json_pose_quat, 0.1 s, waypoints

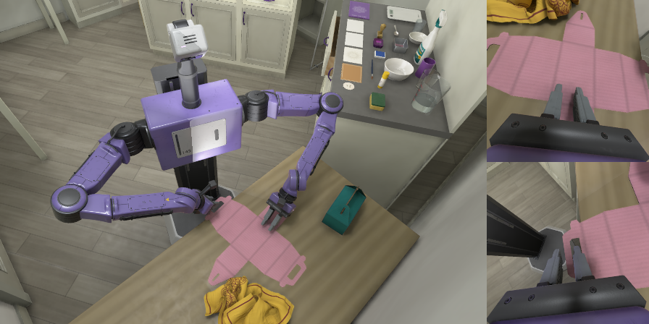R 280 -16 846, -26 51 -82, 90 44 0, 24. L 448 151 847, 30 -62 -72, -90 -44 0, 24. Base. Camera 867 -153 1916, -55 24 -80, 37 93 3
{"right": {"position": [0.280, -0.016, 0.846], "rotation": [0.256, -0.505, -0.809, -0.157], "gripper": 0.024}, "left": {"position": [0.448, 0.151, 0.847], "rotation": [0.198, 0.786, -0.492, 0.316], "gripper": 0.024}, "base": [0.000, 0.000, 0.000]}

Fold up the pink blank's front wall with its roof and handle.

{"right": {"position": [0.280, -0.014, 0.836], "rotation": [0.254, -0.505, -0.810, -0.157]}, "left": {"position": [0.449, 0.149, 0.838], "rotation": [0.201, 0.783, -0.491, 0.325]}}
